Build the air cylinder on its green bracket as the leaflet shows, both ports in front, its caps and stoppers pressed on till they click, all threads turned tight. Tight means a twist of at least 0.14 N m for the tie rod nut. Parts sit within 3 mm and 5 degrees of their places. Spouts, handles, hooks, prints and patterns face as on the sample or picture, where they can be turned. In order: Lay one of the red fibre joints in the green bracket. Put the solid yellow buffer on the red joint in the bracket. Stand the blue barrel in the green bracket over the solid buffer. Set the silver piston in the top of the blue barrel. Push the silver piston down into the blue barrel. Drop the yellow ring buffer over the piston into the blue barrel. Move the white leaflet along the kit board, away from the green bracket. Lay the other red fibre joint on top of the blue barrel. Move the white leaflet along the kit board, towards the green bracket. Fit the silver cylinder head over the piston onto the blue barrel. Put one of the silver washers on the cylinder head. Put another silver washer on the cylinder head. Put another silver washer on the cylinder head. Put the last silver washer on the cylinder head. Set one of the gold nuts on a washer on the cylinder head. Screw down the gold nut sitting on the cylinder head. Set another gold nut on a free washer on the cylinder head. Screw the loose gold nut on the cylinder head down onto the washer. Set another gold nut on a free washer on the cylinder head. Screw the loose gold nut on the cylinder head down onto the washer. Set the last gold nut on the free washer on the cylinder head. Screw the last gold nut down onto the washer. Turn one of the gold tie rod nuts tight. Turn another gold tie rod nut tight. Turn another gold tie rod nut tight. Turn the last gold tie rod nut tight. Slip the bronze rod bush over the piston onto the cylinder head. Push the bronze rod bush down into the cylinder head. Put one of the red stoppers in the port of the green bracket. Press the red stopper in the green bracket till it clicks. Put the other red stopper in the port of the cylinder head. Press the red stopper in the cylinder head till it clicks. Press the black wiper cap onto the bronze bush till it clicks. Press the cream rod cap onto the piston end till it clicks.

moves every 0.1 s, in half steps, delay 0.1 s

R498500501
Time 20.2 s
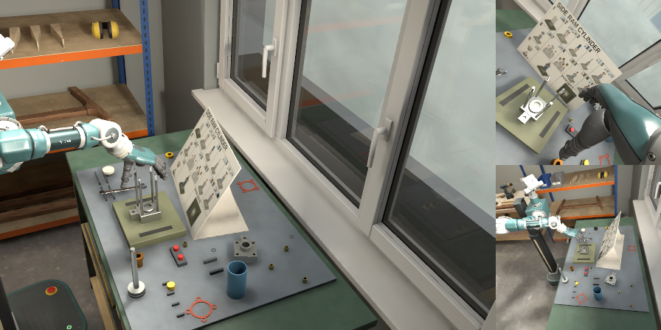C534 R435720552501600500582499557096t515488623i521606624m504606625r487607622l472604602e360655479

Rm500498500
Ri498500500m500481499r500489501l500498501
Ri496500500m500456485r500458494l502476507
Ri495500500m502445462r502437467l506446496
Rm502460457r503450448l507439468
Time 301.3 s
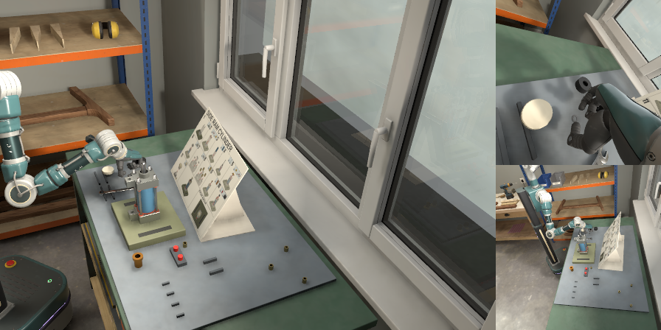C534 R403779639500600501537499593014t518526606i518568608m506544574r490540566l479539559e329758579

R499498503500462500500
R501500502500462500500
R500500500500462500500
R500500500500462500500
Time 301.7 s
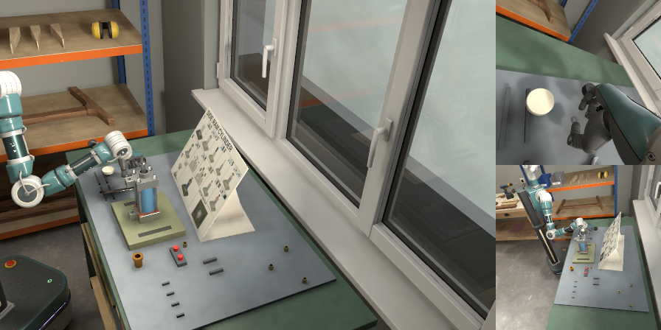C534 R403779639500600501510499599014t518526606i518568608m506544574r490540566l479539559e338755576

R500500500500462500500
R501498502500462500500
R501498502500462500500
R501498502500462500500
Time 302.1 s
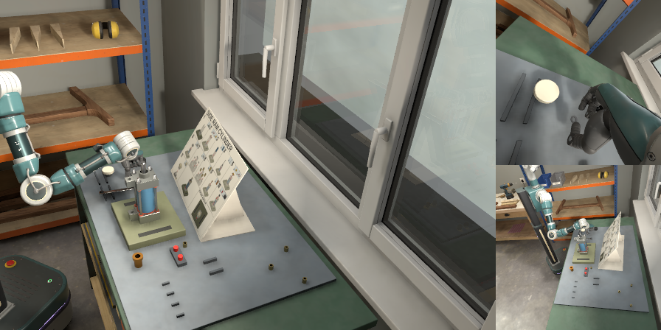C534 R404778639500600501483499598014t518526606i518568608m506544574r490540566l479539559e346751574

R500500500500464500500
R500498500500468500500
R500498500500476500500
R500498500500484500500
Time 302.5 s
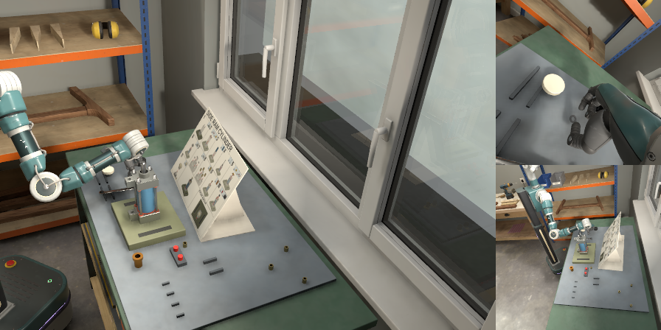C534 R404778640500600501459499591014t518526606i518568608m506544574r490540566l479539559e353748574

R498500501
hold
R497500499500500500500
hold
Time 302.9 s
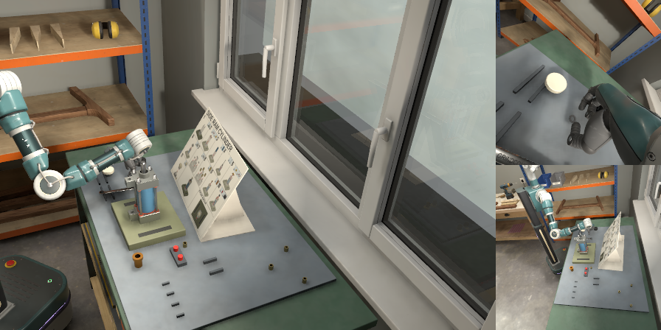C534 R404779640500600501455499589014t518526606i518568608m506544574r490540566l479539559e354748574

hold
R498506501
R498514501
R498516501
R498514501
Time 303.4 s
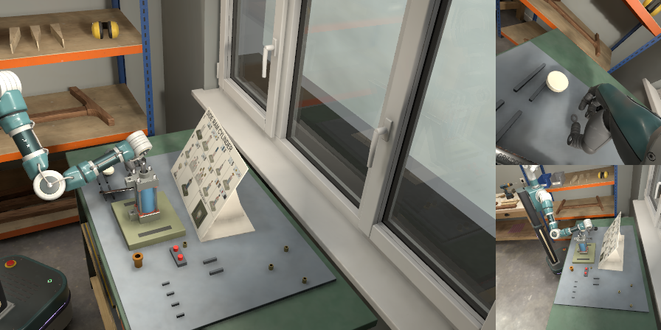C534 R404781640500600501455499589014t518526606i518568608m506544574r490540566l479539559e353748574

R498508501500500500500
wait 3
R498500501
hold
R498502501
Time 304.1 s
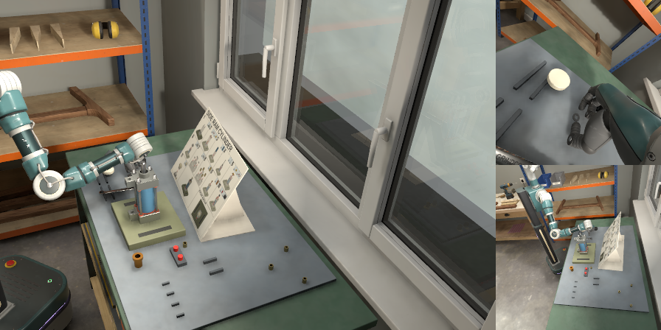C534 R404782640500600501455499589014t518526606i518568608m506544574r490540566l479539559e353748575

hold
R497502499
R497502499
R497504499
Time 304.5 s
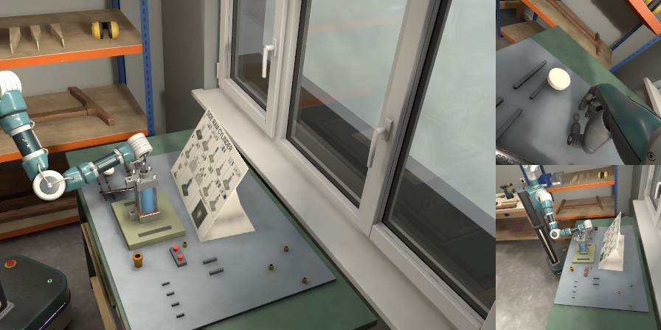C534 R404783640500600501455499589014t518526606i518568608m506544574r490540566l479539559e353748575

hold
R498502501
R498504501i499500500
hold
R498500501t499500500
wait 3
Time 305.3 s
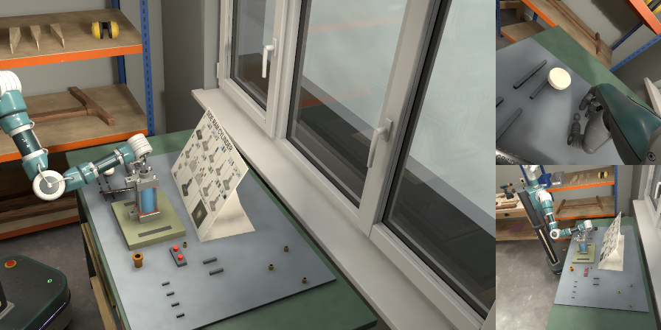C534 R404783640500600501455499589014t517526606i517567607m506544574r490540566l479539559e353748575

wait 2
Rt500501500i500499501
Rt500505500i500496500
R499502498501500502500
Ri501495500
Ri500495500
R498502501
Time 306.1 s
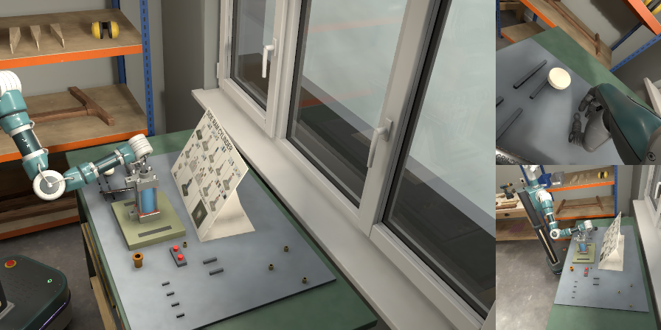C534 R405783640499600501455498589008t517531606i518563607m506543574r490540566l479539559e353748575

Rt500502500i500496500
Rt500503500i500496500
Ri500496500
Rt501503500i501495500
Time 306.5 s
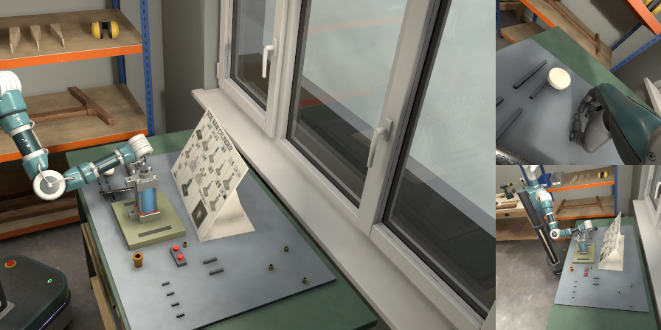C534 R404783640499600501455498589004t517533606i518560607m506543574r490540566l479539559e353748575

Rt501503500
Rt500499500i500499500
R497498499t500502498i500498498m500500499r500500499
R497492499t501504497i501495497m500500497r500500497l500500498
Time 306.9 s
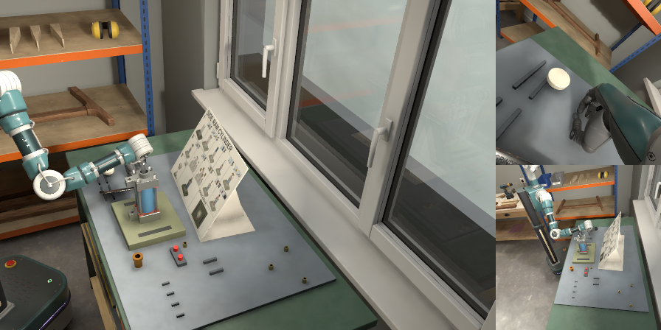C534 R404783640499600501455498589003t517533606i518559608m506543574r490540566l479539559e353748575

R497482499t501506497
R497478499t501505498m500500497r500500497l501500497
R497478499t500504498i500495498m500500497r500500497
R498480501m500500497l501500498
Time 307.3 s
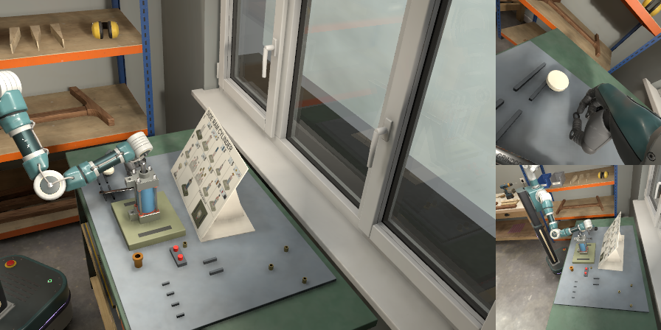C534 R404780640499600501455498589003t518534606i519559608m506544570r491540563l479539556e354748574

R498486501m500500497r499500497l500500498
Rt500502499i501497499m500500497l500500498
Rr500501498l500501498
Rm500501499l500501499
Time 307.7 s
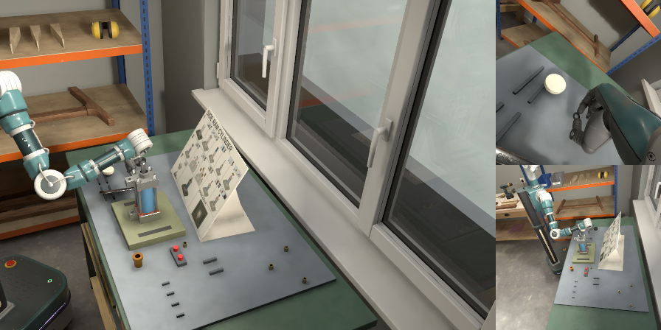C534 R404778640499600501454498589003t518534606i518558608m506544566r490540560l479539554e354747574

R498498501r500502500
R498488501i500497498m500500501
R497474499
R492462494e508488487
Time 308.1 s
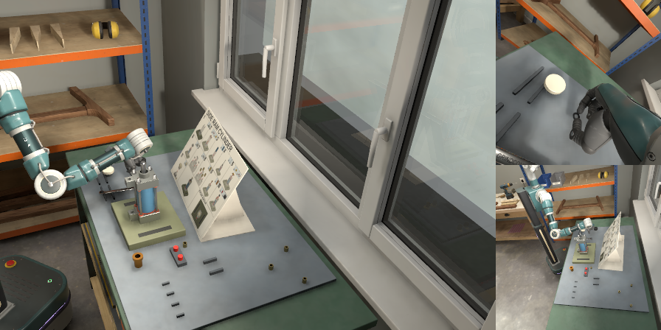C534 R404776640499600501454498589003t518534606i518558608m506544566r490542559l479540553e355747574

R479456488e506478468
R456458477e486482454
R432462464e462488446
R415466456l500500501e448484431
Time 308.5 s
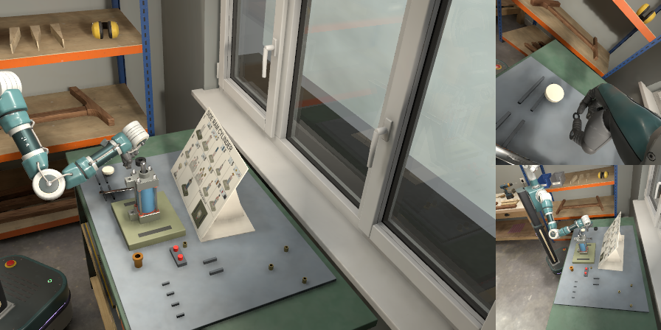C534 R398768637499600501454498589003t518534606i518558608m506544567r490542559l479540553e352744566

R411466453t500503498i501496498e441484434
R412468454t500504498m500501499r500500499l500501499e433490447
R412468454i501495497m500501498r500500498e433478441
R418470459t500505498i501494497m500501497r500501497l500501498e438468439
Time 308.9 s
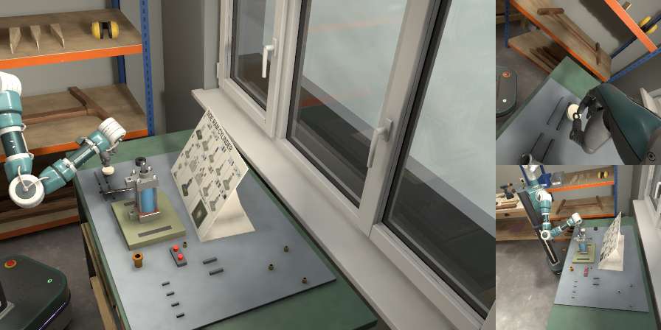C534 R380761627499600502454498589003t518534606i519558608m506544566r490542559l478541553e338740553

R425472462e439474453
R444478473t500506497e448488474
R460486482m500500499l500500499
R478494491t500505497i501495497
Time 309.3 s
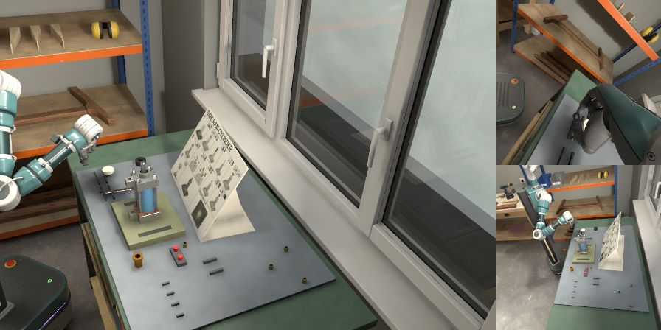C534 R366756620499600502454498589003t517533606i518558608m506545563r490543557l478541552e327736546

R490498497t500503498i500497498
Rt500502499m500500502r500499501l501500501
R499500503m500499503r500499502l501499502
hold
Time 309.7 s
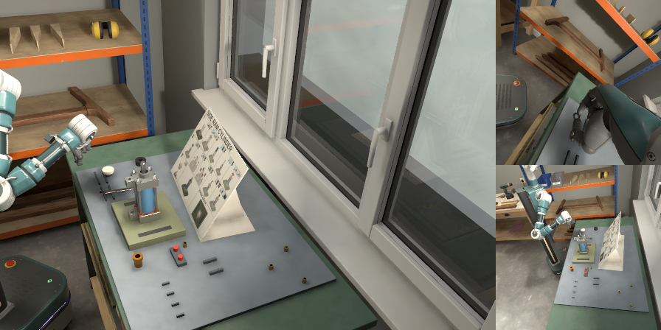C534 R364755619499600501454498589003t517534606i518558608m506545564r490542557l478541551e326736545

hold
hold
R499500503
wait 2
R499500503
B497497500
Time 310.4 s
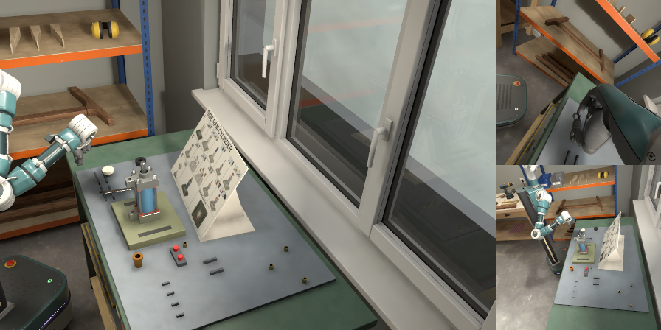C534 R364755619499600501454498589003t517533606i518558608m506544566r490542558l479540553e326736545

B493492500
B488486500
B484480500
B480475501
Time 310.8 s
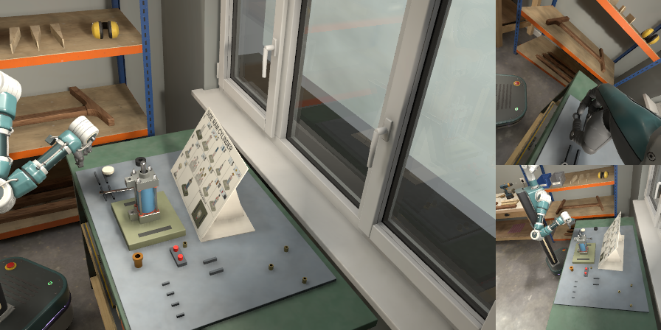C534 R367755614499600501454498589003t517533606i518558608m506544566r490542558l479540553e329736540

B477471501
B473467501
B469462501
B466458501
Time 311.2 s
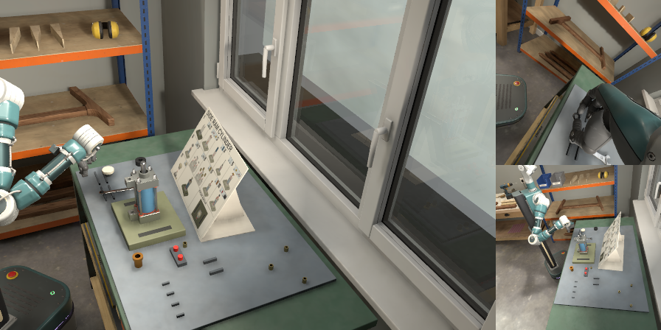C534 R375755598499600501454498589003t517533606i518558608m506544566r490542558l479540553e337736524

B463455501
B461452500
B459450501
B457448501
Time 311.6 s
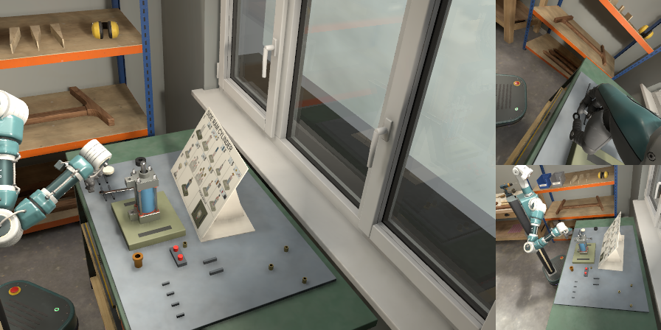C534 R387755576499600501454498589003t517533606i518558608m506544566r490542558l479540553e349736502

B456446501
B455444501
B454444501
B454444501
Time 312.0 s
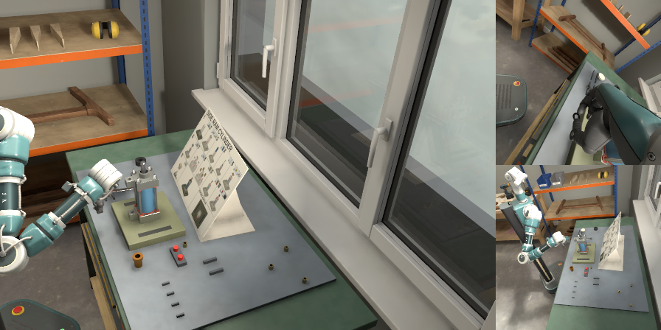C534 R401755549499600501453498588003t517533606i518558608m506544566r490542558l479540553e363736475

B454444501
B455445501
B456447502
R499500503 B458449501
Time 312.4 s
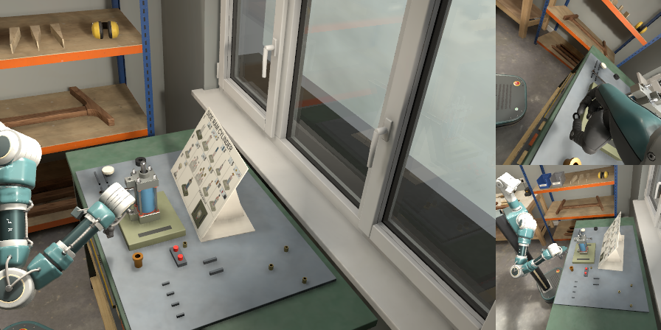C534 R414755523499600501453498588003t517533606i518558608m506544566r490542558l479540553e376736449

B460451501
B462453501
B465457501
B468461501
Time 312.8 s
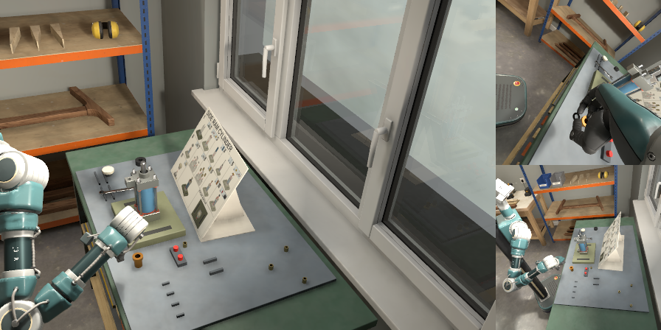C534 R426755501499600501453498588003t517533606i518558608m506544566r490542558l479540553e389736427

B472465500
B475469501
B479474501
B482479501
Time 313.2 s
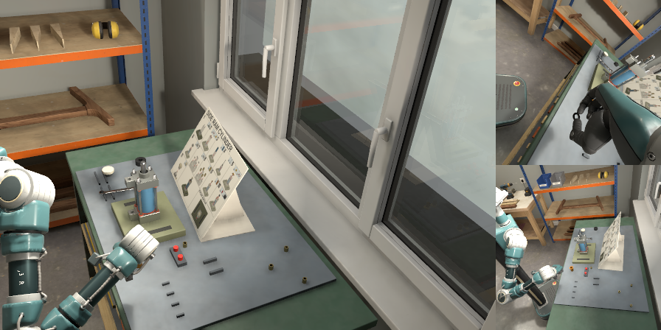C534 R434755486499600501453498588003t517533606i518558608m506544566r490542558l479540553e397736412

B486484500
B491489500
B496494500
hold
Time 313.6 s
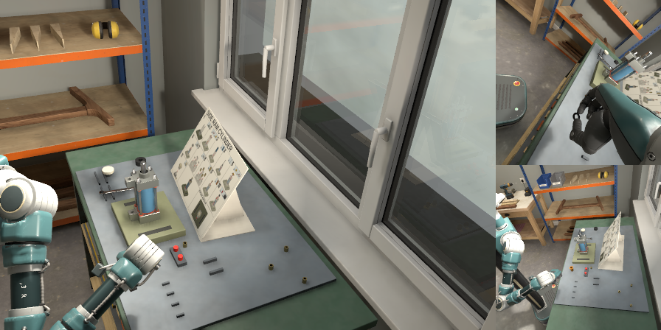C534 R437755480499600501453498588003t517533606i518558608m506544566r490542558l479540553e400736406

hold
hold
hold
hold
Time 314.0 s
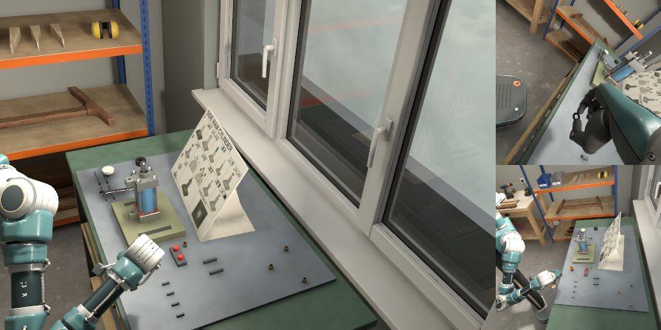C534 R437755480499600501453498588003t517533606i518558608m506544566r490542558l479540553e400736406

hold
hold
R498494520500504500500
R499486540500508500500
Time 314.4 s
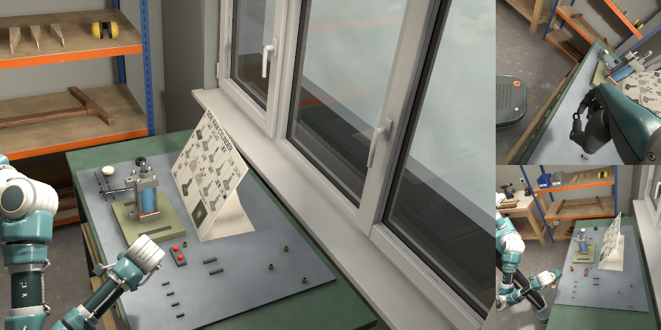C534 R437755481498600501454498589003t517533606i518558608m506544566r490542558l479540553e401736406

R502476565500512500500
R504470583499514498500
R502466597499516498500
R502464603500518500500t500503498i501497499m500500501r500500501l500500501
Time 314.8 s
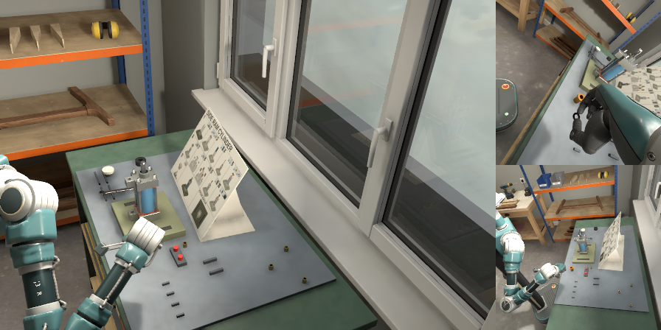C534 R438749497499600501462499593003t517533606i518558608m506544566r490542558l479540553e415738413

R503462605502520499500t500504498
R503462605502520499500i501496498m500500499r499500499l500501500
R501462606502520499500t500505498i501495498m500501498r499501498l500501498
R501462606502520499500t500506497e594476586
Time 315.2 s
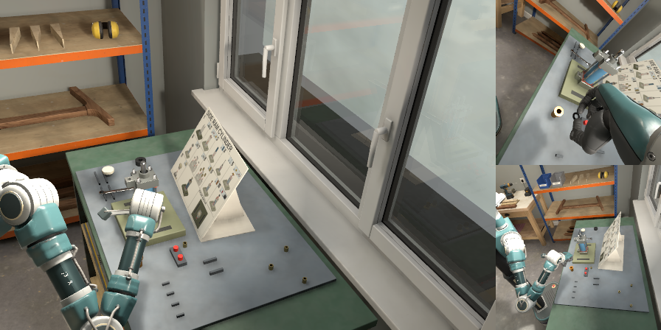C534 R439742519499600500476499597003t517534606i519558608m506544565r490542558l478541553e437736428

R501462606502520499500i501494497m500501498r500501498e587468590
R501462606502520499500e580462595
R501462606502520499500t501507497i501493497e567462601
R501460606502520499500m500500499e550472612
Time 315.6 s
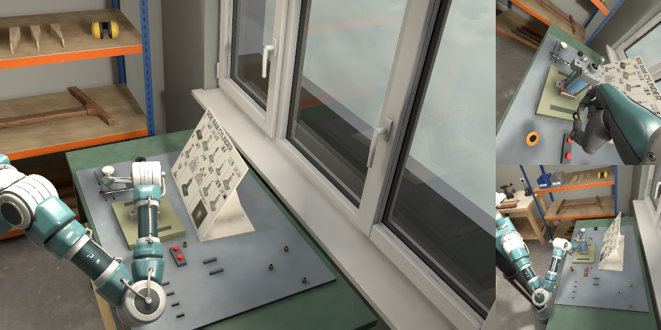C534 R440734541500600500490500599003t517534606i519558608m506545563r490543556l478541551e455728448

R499460606502520499500e531486620
R498462604503518501500e514496624
R498466596502518499500e500500614
R499474583502516499500
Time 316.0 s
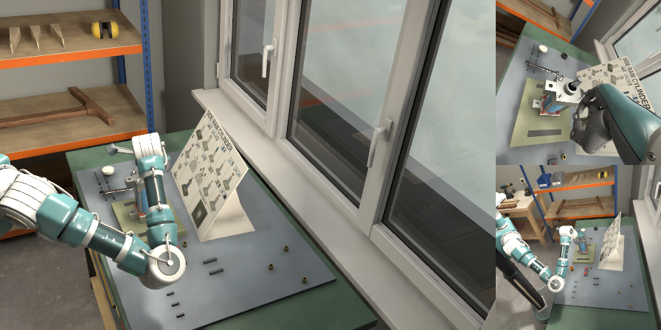C534 R441727562500600500504500600003t517534606i519558609m506545563r490543556l478541551e459726474

R497496558502512499500
R497514535502508499500
R498514513
R497504503500502500500
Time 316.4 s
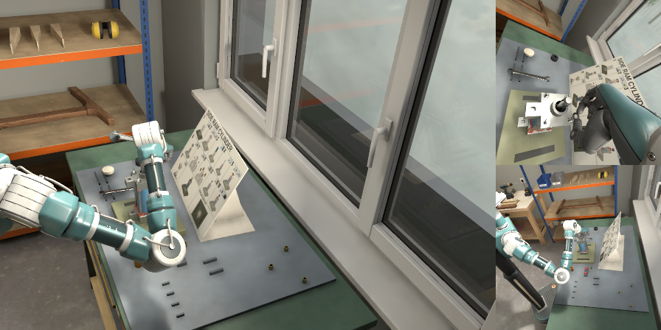C534 R442728571500600501510499599003t517534606i519558609m506545563r490543556l478541551e457727482

hold
hold
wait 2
R497498497
R496498495
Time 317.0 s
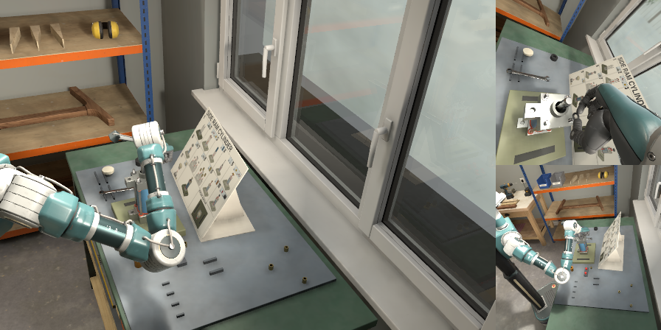C534 R441728571500600500511500599003t517534606i519558609m506545563r490543556l478541551e457727482

hold
hold
hold
R500504500506500498500
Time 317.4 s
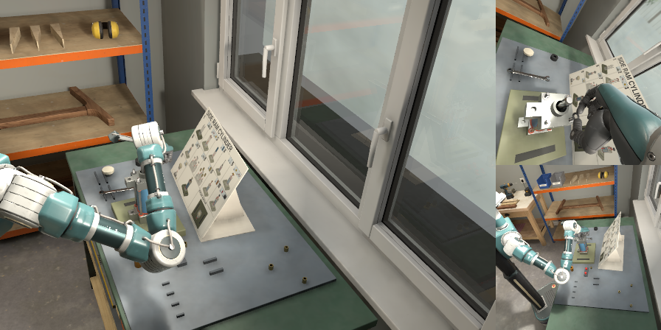C534 R441728571500600500511500599003t517534606i519558609m506545563r490543556l478541551e457727482

R502510499510500499500
R501514497511500500500
R501512497509502501500
hold
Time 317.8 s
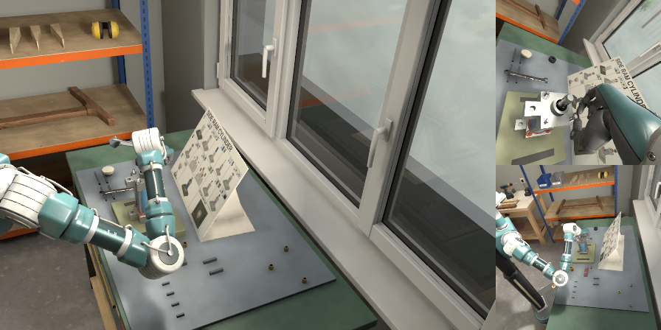C534 R442730571500600507511493599003t517534606i519558609m506545563r490543556l478541551e457729477

R497502499502500499500
hold
hold
hold
R497502499t502506497i501493495r500500499l500501499
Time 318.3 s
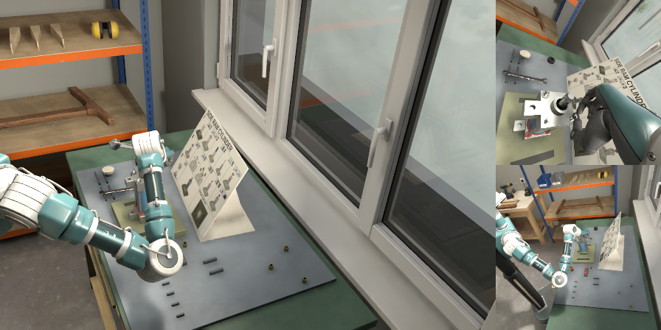C534 R442731571500600508511492599003t517534606i519558609m506545563r490543556l478541551e457729476

R497506499
R497508499
R497508499
R497508499
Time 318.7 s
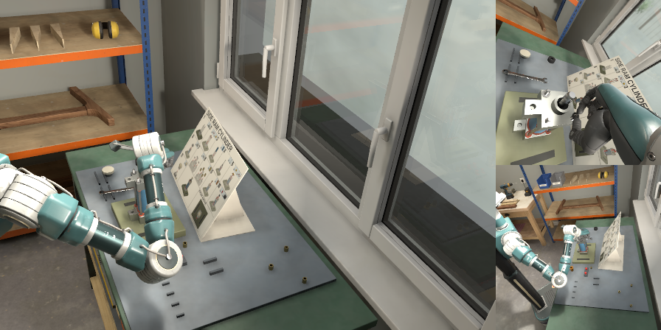C534 R442732571500600508511492599003t518533607i519558608m506545563r490543556l478542550e456730476

R497510499
R497510499
R497508499
hold
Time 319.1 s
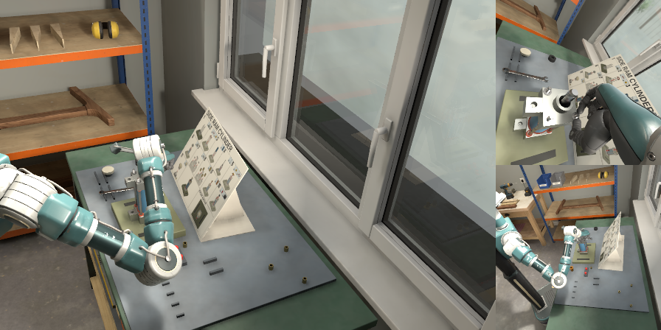C534 R442734571500600508511492599003t518533607i519558608m506545563r490543556l478542550e456730475

hold
hold
hold
Rt500506497i500494497
R497496499t500503499i500498499
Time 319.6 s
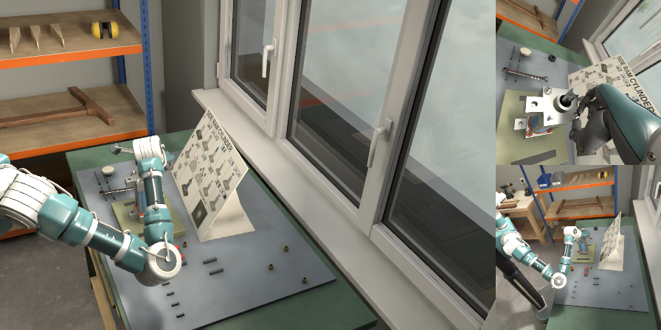C534 R443734571500600508511492599003t518533607i519558608m506545563r490543556l478542550e456730475

R497494499t500499500i501500500
R497492499i501501500
R497482499t500498500i500502500
R497466499t500496500i499505500m500499502r500499501l500499501
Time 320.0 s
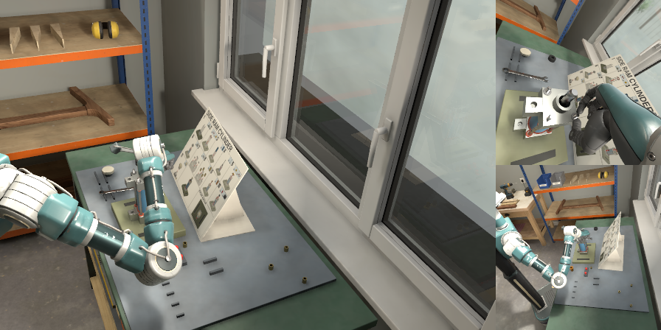C534 R443733571500600508511492599005t518532607i519559608m506545563r490543556l478542550e456730475

R497446499t500496500i499507500m500499505r500499502l501497503
R497436499i499505500m500500506r500498506l501497505
R497442499t499499500i499503500m500500506r500499504l501498506
R497456499m500500506r500497504
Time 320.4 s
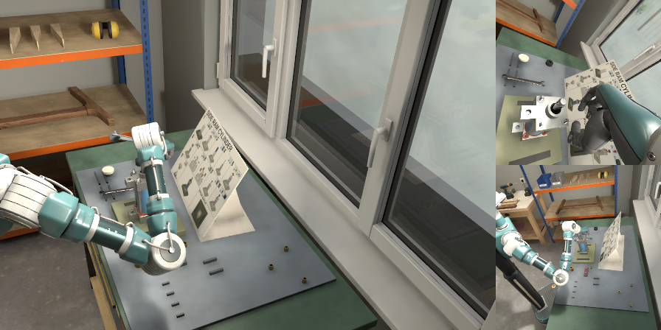C534 R443721571500600508511492599011t518528607i518565608m506544569r490541561l478539555e459725481

R497476499m500499505r500498503l500500503
Rr500499503
Rl501500502
Rr500501502
hold
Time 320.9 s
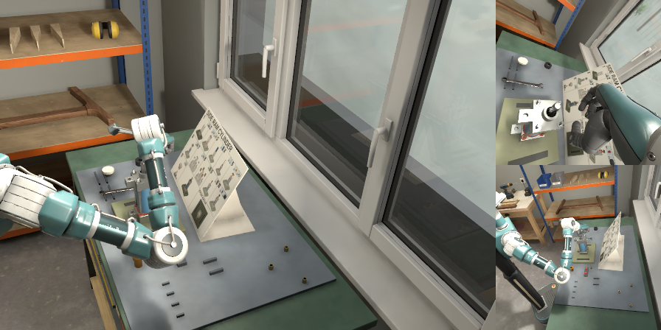C534 R443718571500600508511492599011t517528607i518566608m506543574r490540565l479539559e459724482

Rt501497504i499504506
Rt501487514i498516515
Rt502472517i498530516
Rt498467512i499533508r500500501
Rt498473503
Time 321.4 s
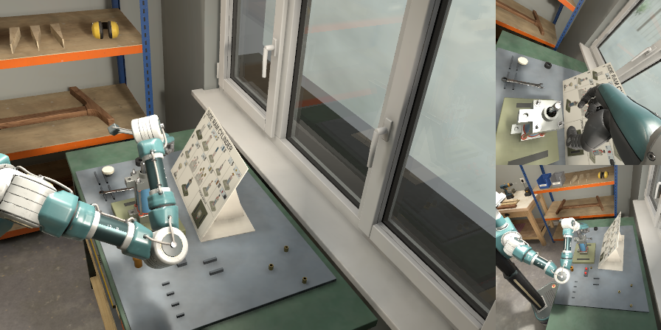C534 R443718571500600508511492599044t519508623i515591625m506543574r490540565l479539560e459724482

Rt497486498
Ri500502499
hold
hold
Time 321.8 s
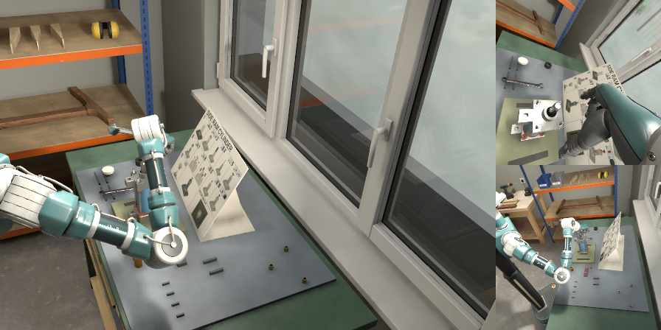C534 R443718571500600508511492599070t516488623i515604624m506543574r490540566l479539560e459724482

Ri500503499
R504502494t500511501i500495500
R519508487499500498500t500516502i500489501
R538516474499502496500t500515501i500489500
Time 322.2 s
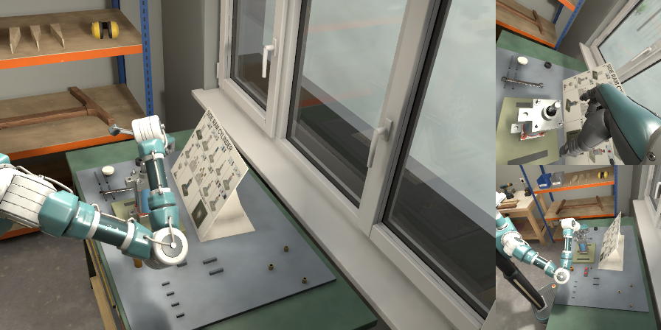C534 R445719570501600508511492599057t516497624i515596627m506543574r490540566l479539560e460724480

R553524464498504494500t499512500
R567530455497504492500t500511500i500493499
R576534452497504492500t500513500i500489500
R580536449497504491500t500511500i500488500e502492421
